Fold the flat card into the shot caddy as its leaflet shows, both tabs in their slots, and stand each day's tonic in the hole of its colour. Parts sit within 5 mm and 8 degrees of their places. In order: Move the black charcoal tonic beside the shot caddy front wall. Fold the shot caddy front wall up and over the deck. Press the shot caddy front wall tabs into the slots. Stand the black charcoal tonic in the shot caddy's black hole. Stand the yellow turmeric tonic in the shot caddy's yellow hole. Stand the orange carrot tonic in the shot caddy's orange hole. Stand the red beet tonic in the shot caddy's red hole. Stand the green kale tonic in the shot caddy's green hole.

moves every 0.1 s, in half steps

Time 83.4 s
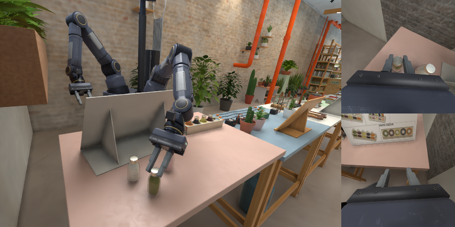C519 R390570462552564444427500432046e354461528 L492579344464563431411500546027e510496449

L499412504
L499404506
L508402511
L522410520
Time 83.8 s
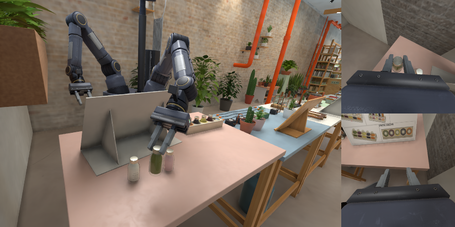C519 R390570462552564444427500432046e354461528 L493559345464563431411500546027e506484454

L547440542
L566466561
L576486569
L581494572
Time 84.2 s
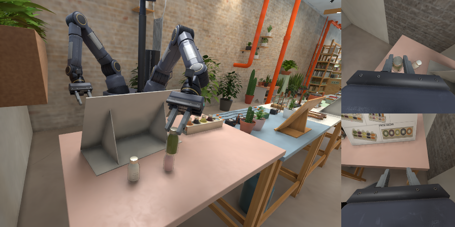C519 R390570462552564444427500432046e354461528 L506551356465563431411500546027e513475464

L581496572
L581496572
L579496573
L581496574
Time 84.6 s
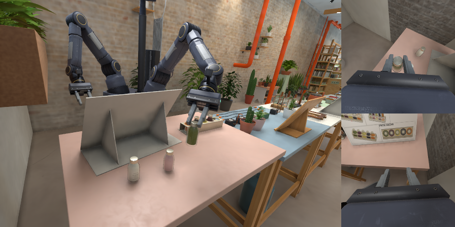C519 R390570462552564444427500432046e354461528 L521550369464563431411500546027e521470474

L581496572
L578498571
L581498572
L579496573
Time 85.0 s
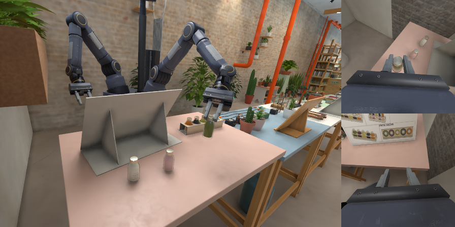C519 R390570462552564444427500432046e354461528 L541550387464563431411500546027e527468481

L577496575
L574496578
L567496585500494500500
L560496590500486500500
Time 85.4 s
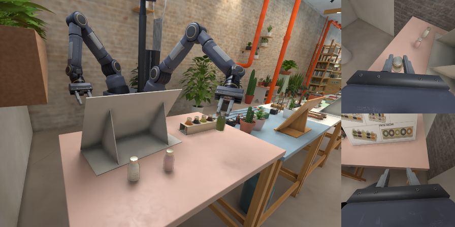C519 R390570462552564444427500432046e354461528 L557550403465563431410500545027e530467487

L549496599500476500500
L540498602500470500500
L532498604500466500500
L530498604500466500500
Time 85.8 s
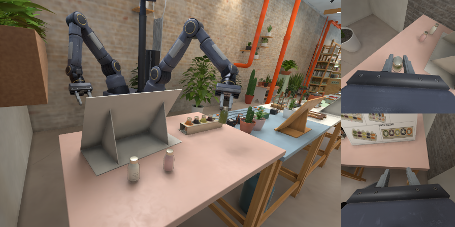C519 R390570462552564444427500432046e354461527 L566550425481563425403500524027e527460497

L526498603500466500500
L526498605500466500500
L524498605500468500500
L526498607500468500500
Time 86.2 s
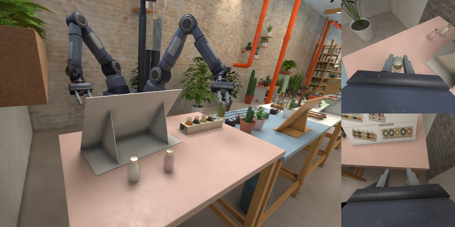C519 R390570462552564444427500432046e354461527 L571550444499563422400500502027e521454505

L526498605500466500500
L526498607500466500500
L526498607500466500500
L527500609500466502500
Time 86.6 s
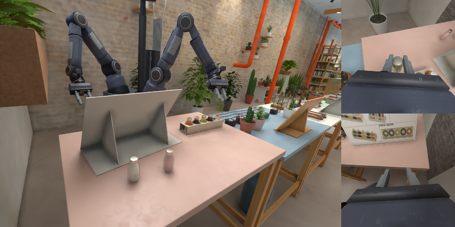C519 R390570462552564444427500432046e354461527 L577550470521563425404500473027e516452509

L525508599500468502500
L520520586500472500500
L512542555500482500500
L508558529
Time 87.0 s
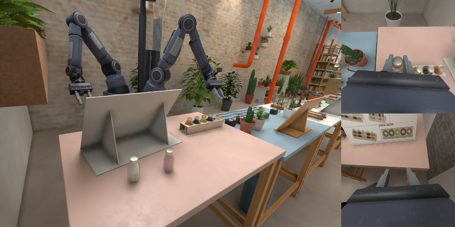C519 R390570462552564444427500432046e354461527 L581553487534563430410500456027e521454508

L504562511e559536487
L501552506e547530491
L496530503
hold
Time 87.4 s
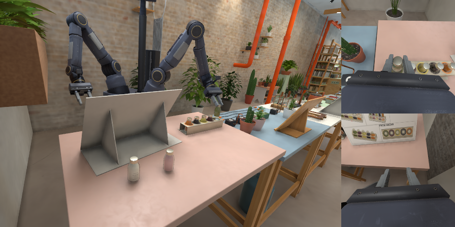C519 R390570462552564444427500432046e354462528 L582565489535563431411500454027e531460506

hold
L498498502
hold
L501506504
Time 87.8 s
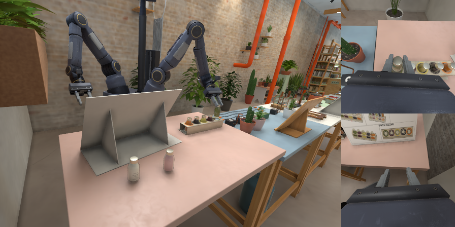C519 R390570462552564444427500432046e354462528 L582565489535563431411500454027e531460506

L501512504
L498514502
L498512502
L498510502
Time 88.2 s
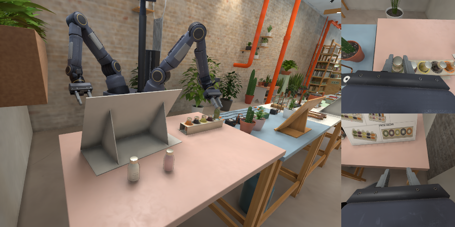C519 R390570462552564444427500432046e354462528 L582568489535563431411500454027e534462505

L498508502
hold
hold
hold
L500520502
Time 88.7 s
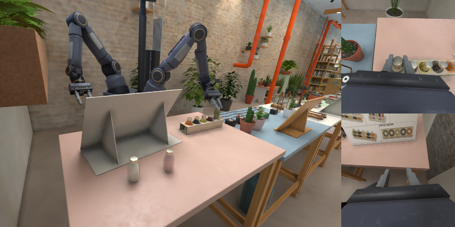C519 R390570462552564444427500432046e354462528 L582570489535563431411500454027e535463505

L500542502
L500550502
L498544502
L498524502
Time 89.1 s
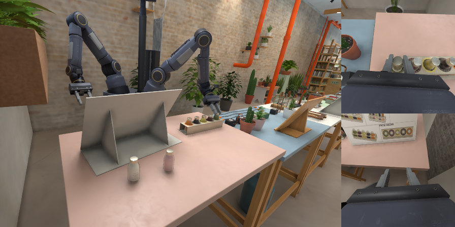C519 R390570462552564444427500432046e354462528 L582578489535563431411499455027e544471503

L498506502
hold
hold
L498500502502500500519
hold
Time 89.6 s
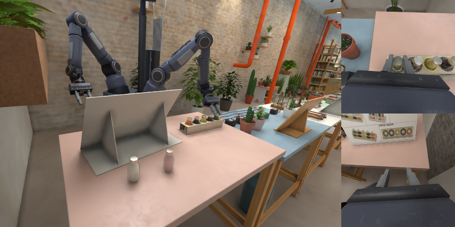C519 R390570462552564444427500432046e354462528 L582580489535563431411500455027e544472502

hold
hold
L500494502
L498468509
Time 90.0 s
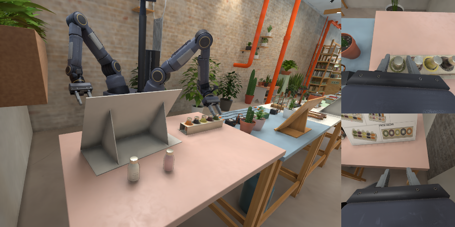C519 R390570462552564444427500432046e354462528 L582580489535563431411500454046e544472502

L493442516
L491426530
L492422544
L496424564
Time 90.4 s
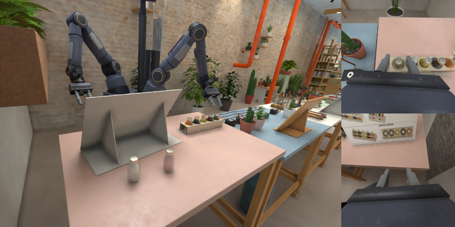C519 R390570462552564444427500432046e354462528 L580566495536563431411501454046e533461506

L495432572
L496446564
L499460547
L499480525
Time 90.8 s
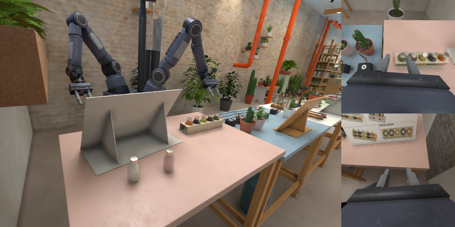C519 R390570462552564444427500432046e354462528 L580554508535563431411500454046e527457509

hold
hold
hold
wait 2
L502500502
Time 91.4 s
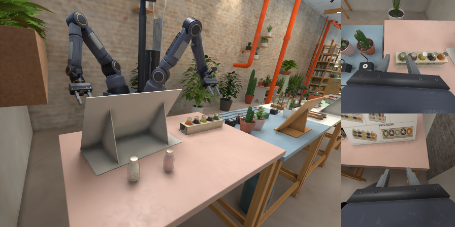C519 R390570462552564444427500432046e354462528 L580553509535563431411500455046e527457510

hold
hold
hold
hold
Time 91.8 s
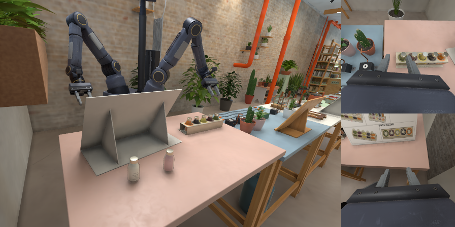C519 R390570462552564444427500432046e354462528 L580553509535563431411500455046e527457510

hold
hold
hold
hold
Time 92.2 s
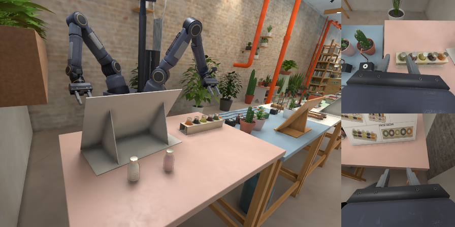C519 R390570462552564444427500432046e354462528 L580553509535563431411500455046e527457510

done
